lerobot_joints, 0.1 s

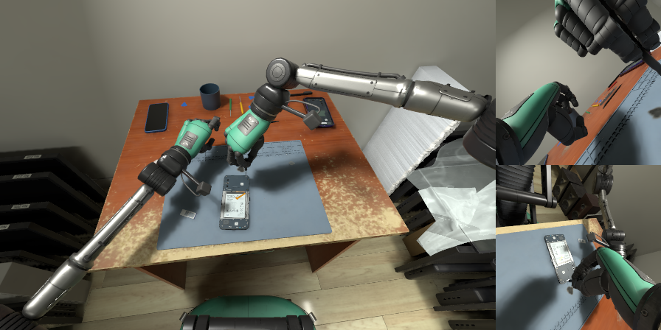R joints 92 27 -94 85 115 -68 -78, 468 3 846, 11 -1 -99, -60 80 -8, 0, tips 13 38 125, 21 48 122, 4 54 122, -9 33 67, -19 34 62. L joints 15 30 -27 103 -3 -7 23, 590 99 824, 73 -26 -63, -52 38 -76, 10, tips 17 -29 107, 18 -65 108, 6 -43 74, -10 -40 66, -21 -40 60. Torso joints 217. Base. Head 0 44. Camera 148 0 1258, 60 0 -80, 0 -100 0
{"right_j1.pos": 92.0, "right_j2.pos": 27.4, "right_j3.pos": -94.2, "right_j4.pos": 85.1, "right_j5.pos": 115.4, "right_j6.pos": -68.2, "right_j7.pos": -78.3, "right_grip.pos": 0, "right_thumb_x.pos": 13.2, "right_thumb_y.pos": 38.0, "right_thumb_z.pos": 124.6, "right_index_x.pos": 20.6, "right_index_y.pos": 48.1, "right_index_z.pos": 122.5, "right_middle_x.pos": 4.1, "right_middle_y.pos": 53.6, "right_middle_z.pos": 122.4, "right_ring_x.pos": -8.8, "right_ring_y.pos": 32.6, "right_ring_z.pos": 67.3, "right_little_x.pos": -19.3, "right_little_y.pos": 34.1, "right_little_z.pos": 62.3, "left_j1.pos": 14.8, "left_j2.pos": 29.6, "left_j3.pos": -27.1, "left_j4.pos": 102.8, "left_j5.pos": -2.6, "left_j6.pos": -7.3, "left_j7.pos": 23.3, "left_grip.pos": 11, "left_thumb_x.pos": 17.3, "left_thumb_y.pos": -28.9, "left_thumb_z.pos": 106.6, "left_index_x.pos": 17.7, "left_index_y.pos": -65.4, "left_index_z.pos": 108.1, "left_middle_x.pos": 5.9, "left_middle_y.pos": -43.2, "left_middle_z.pos": 73.9, "left_ring_x.pos": -9.7, "left_ring_y.pos": -39.9, "left_ring_z.pos": 65.8, "left_little_x.pos": -20.9, "left_little_y.pos": -39.5, "left_little_z.pos": 59.5, "t1.pos": 217.1, "forward.pos": 0.0, "left.pos": 0.0, "turn_left.pos": 0.0, "pan.pos": 0.1, "tilt.pos": 43.9}

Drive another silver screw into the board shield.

{"right_j1.pos": 92.1, "right_j2.pos": 29.0, "right_j3.pos": -94.8, "right_j4.pos": 87.5, "right_j5.pos": 113.9, "right_j6.pos": -64.5, "right_j7.pos": -72.3, "right_grip.pos": 0, "right_thumb_x.pos": 11.0, "right_thumb_y.pos": 46.1, "right_thumb_z.pos": 121.7, "right_index_x.pos": 20.3, "right_index_y.pos": 46.6, "right_index_z.pos": 122.0, "right_middle_x.pos": 4.7, "right_middle_y.pos": 49.0, "right_middle_z.pos": 120.3, "right_ring_x.pos": -9.0, "right_ring_y.pos": 32.6, "right_ring_z.pos": 66.8, "right_little_x.pos": -18.3, "right_little_y.pos": 34.2, "right_little_z.pos": 62.6, "left_j1.pos": 14.8, "left_j2.pos": 29.5, "left_j3.pos": -27.2, "left_j4.pos": 102.6, "left_j5.pos": -2.6, "left_j6.pos": -7.2, "left_j7.pos": 23.2, "left_grip.pos": 11, "left_thumb_x.pos": 17.3, "left_thumb_y.pos": -28.4, "left_thumb_z.pos": 106.8, "left_index_x.pos": 17.8, "left_index_y.pos": -64.7, "left_index_z.pos": 108.0, "left_middle_x.pos": 5.8, "left_middle_y.pos": -43.3, "left_middle_z.pos": 74.1, "left_ring_x.pos": -9.7, "left_ring_y.pos": -40.3, "left_ring_z.pos": 65.1, "left_little_x.pos": -20.7, "left_little_y.pos": -39.5, "left_little_z.pos": 59.7, "t1.pos": 217.3, "forward.pos": 0.0, "left.pos": 0.1, "turn_left.pos": 0.0, "pan.pos": 0.2, "tilt.pos": 43.9}
